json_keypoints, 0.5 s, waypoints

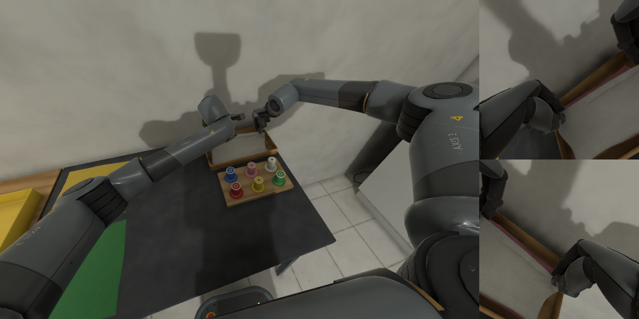R 701 -226 76, 0 0 -100, 99 11 0, 0, tips 18 38 122, 24 50 123, 6 43 122, -14 43 56. L 681 -37 79, 0 1 -100, -99 -10 0, 0, tips 18 -45 121, 24 -57 125, 6 -53 123, -14 -43 57. Base. Head -12 48. Camera 128 -16 553, 65 -14 -74, -21 -98 0
{"right": {"points": [700.8, -226.1, 196.1, 691.1, -227.5, 76.1, 711.0, -225.4, 76.1], "thumb": [18.0, 38.2, 121.9], "index": [23.8, 50.2, 123.2], "middle": [5.6, 42.9, 122.2], "ring": [-13.5, 42.6, 56.1]}, "left": {"points": [681.2, -38.2, 199.2, 671.3, -38.0, 79.2, 691.2, -36.0, 79.2], "thumb": [18.4, -44.6, 121.2], "index": [24.4, -57.4, 125.3], "middle": [5.6, -52.7, 123.3], "ring": [-13.5, -42.7, 56.6]}, "base": [0.0, 0.0, 0.000], "head": [-0.208, 0.839]}

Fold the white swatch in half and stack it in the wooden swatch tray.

{"right": {"points": [710.2, -224.5, 182.8, 704.4, -225.6, 62.6, 724.3, -223.5, 63.2], "thumb": [20.6, 64.3, 109.2], "index": [22.8, 37.8, 117.3], "middle": [5.6, 33.1, 115.5], "ring": [-13.5, 42.7, 56.0]}, "left": {"points": [689.5, -36.3, 187.0, 683.8, -35.9, 66.7, 703.7, -33.9, 67.4], "thumb": [21.3, -68.4, 109.0], "index": [22.4, -38.4, 117.2], "middle": [5.6, -41.5, 116.8], "ring": [-13.4, -42.3, 56.8]}, "base": [-0.1, 0.0, 0.000], "head": [-0.207, 0.839]}
